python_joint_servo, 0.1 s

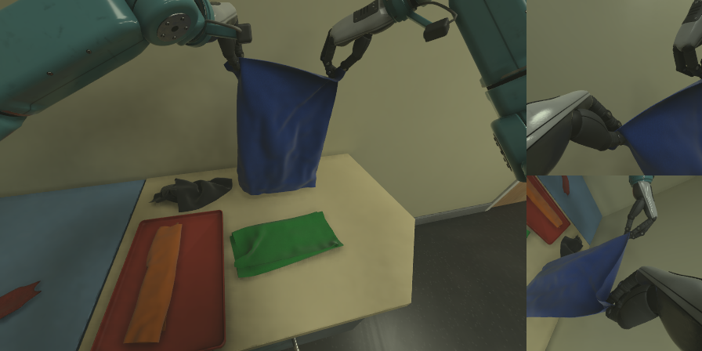R joints 109 36 -49 65 85 -85 -50, 656 -258 1204, 48 -10 -87, 34 94 8, 0, tips 13 44 122, 21 55 124, 5 51 123. L joints 114 16 -71 86 42 -65 61, 656 -29 1231, 56 -26 -79, -76 21 -61, 0, tips 14 -39 125, 23 -47 125, 5 -49 126. Torso joints 235. Base. Head -9 39. Camera 183 -13 1300, 77 -12 -63, -15 -99 0
right.servo_j([1.899, 0.636, -0.856, 1.133, 1.489, -1.482, -0.878])
right.gripper.move(0.000)
right.move_thumb(0.013, 0.044, 0.122)
right.move_index(0.021, 0.055, 0.124)
right.move_middle(0.005, 0.051, 0.123)
left.servo_j([1.986, 0.275, -1.246, 1.498, 0.731, -1.135, 1.057])
left.gripper.move(0.000)
left.move_thumb(0.014, -0.039, 0.125)
left.move_index(0.023, -0.047, 0.125)
left.move_middle(0.005, -0.049, 0.126)
torso.move(0.235)
base.move(0.000, 0.000, 0.000)
head.move(-0.152, 0.682)

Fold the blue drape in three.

right.servo_j([1.888, 0.623, -0.860, 1.099, 1.458, -1.435, -0.929])
right.move_thumb(0.017, 0.055, 0.118)
right.move_index(0.020, 0.046, 0.121)
right.move_middle(0.005, 0.049, 0.123)
left.servo_j([1.968, 0.254, -1.252, 1.445, 0.685, -1.079, 1.048])
left.move_thumb(0.017, -0.063, 0.116)
left.move_index(0.019, -0.034, 0.118)
left.move_middle(0.005, -0.041, 0.122)
head.move(-0.150, 0.683)
